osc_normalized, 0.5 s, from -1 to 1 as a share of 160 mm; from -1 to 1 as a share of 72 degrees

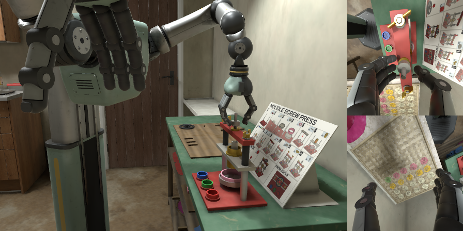R 376 -546 440, 0 0 -100, 0 100 0, 126, tips 0 -75 145, 23 74 147, 0 74 147, -23 74 147. L 477 86 260, 0 0 -100, 96 29 0, 39, tips 0 29 145, 23 -27 146, 0 -27 147, -23 -27 147. Base. Camera 556 -786 469, -32 92 -22, 94 33 -1

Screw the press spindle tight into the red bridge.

[0.000, 0.000, 0.000, 0.000, 0.000, 0.000, -1.00, 0.000, 0.000, 0.000, 0.000, 0.000, 0.000, 0.000, 0.000, 0.000, 0.000, 0.000, 0.000, -0.012, 0.008, 0.001, 0.003, 0.000, 0.823, 0.39, 0.000, 0.000, 0.000, 0.000, 0.000, 0.000, 0.000, 0.000, 0.000, 0.000, 0.000, 0.000, 0.000, 0.000, 0.000]
